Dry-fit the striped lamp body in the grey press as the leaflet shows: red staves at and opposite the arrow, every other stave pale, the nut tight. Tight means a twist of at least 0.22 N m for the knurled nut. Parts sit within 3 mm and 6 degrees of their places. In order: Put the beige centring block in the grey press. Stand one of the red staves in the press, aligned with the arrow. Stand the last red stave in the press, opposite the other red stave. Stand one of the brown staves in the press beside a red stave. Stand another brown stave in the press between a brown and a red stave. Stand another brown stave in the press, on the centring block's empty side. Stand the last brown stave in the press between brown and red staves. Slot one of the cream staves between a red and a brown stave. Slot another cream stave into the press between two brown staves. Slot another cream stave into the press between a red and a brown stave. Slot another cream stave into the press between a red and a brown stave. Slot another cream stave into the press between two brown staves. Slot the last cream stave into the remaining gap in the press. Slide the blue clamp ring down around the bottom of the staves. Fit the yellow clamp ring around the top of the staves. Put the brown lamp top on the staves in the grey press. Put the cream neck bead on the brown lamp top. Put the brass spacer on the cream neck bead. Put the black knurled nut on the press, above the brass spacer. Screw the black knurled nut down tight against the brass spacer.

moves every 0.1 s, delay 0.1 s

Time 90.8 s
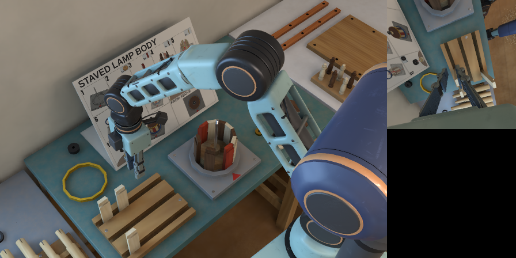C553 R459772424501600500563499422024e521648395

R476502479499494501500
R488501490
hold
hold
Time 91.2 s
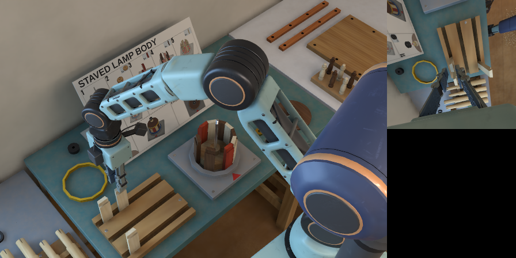C553 R452772418501600499567499426024e518650394

hold
R500505500
R500510500
R501513500
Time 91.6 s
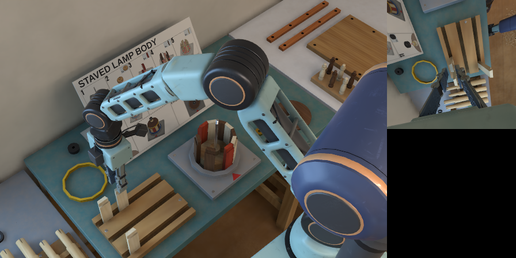C553 R453774418500600499567499426024e518650394

R500512501e494504498
R500509501e495504497
R499506500e497502499
R500503500e499501501
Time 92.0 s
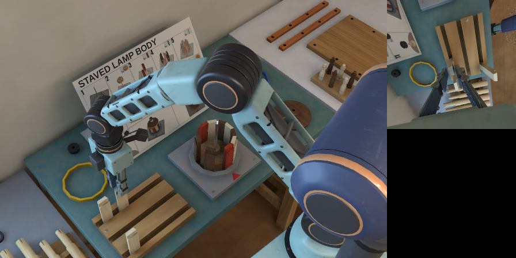C553 R453778419500600499567499426024e515652394

hold
hold
R500500500501500500476
hold
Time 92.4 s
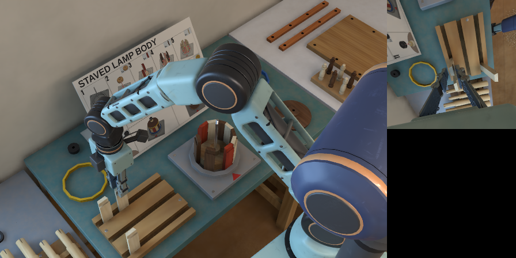C553 R453779419500600500567500426024e515652394

hold
hold
hold
hold
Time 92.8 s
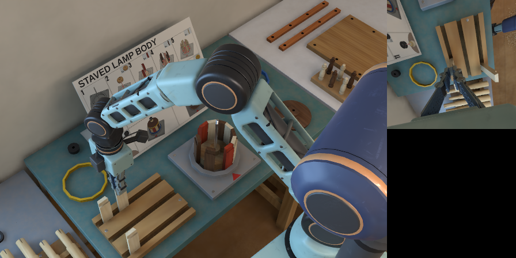C553 R453779419500600500567500426009e515652394

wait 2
R500489500
R502477501500504500500
R507473506500516500500
R512476512499528500500
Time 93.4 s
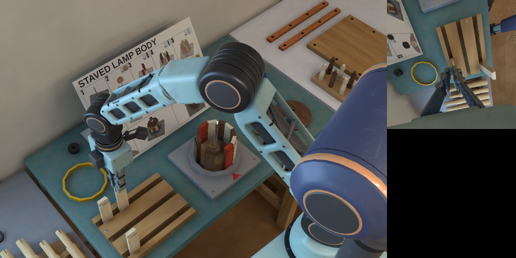C553 R453772419500600500563500422009e518649392

R519483520499537500500
R525490525500540500500
R527496527500541500500
R527498527500541499500
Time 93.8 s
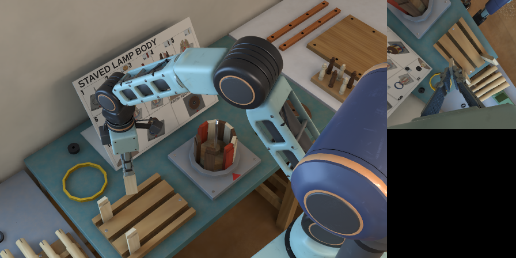C553 R461766427500600500519500402009e523645391

R529501528500542499500
R529503528500542499500
R528504528500541500500
R528504528501541500500
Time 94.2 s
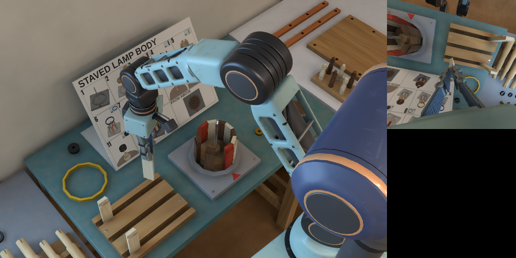C553 R473766439500600499457499410009e525644392

R528504527501541499500
R528505527500542499500e496504504
R527505528500542500500e495505506
R527505528501541500500e496505507
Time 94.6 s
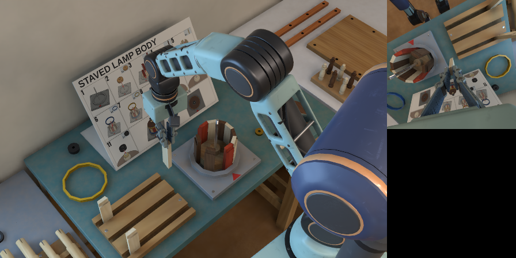C553 R485768451500600500412500453009e525645394

R528504527501540500500e496506508
R526504525500538500500
R520503521500531500500
R514502515500521499500
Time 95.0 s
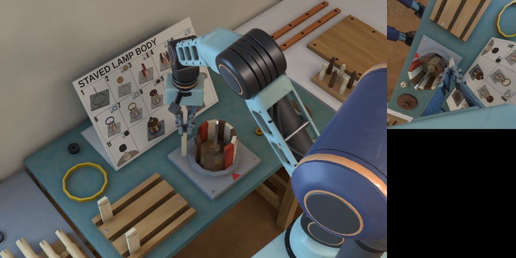C553 R497770463500600500401500511009e523647398

R507501506501510499500
R502500502501503500500
hold
hold
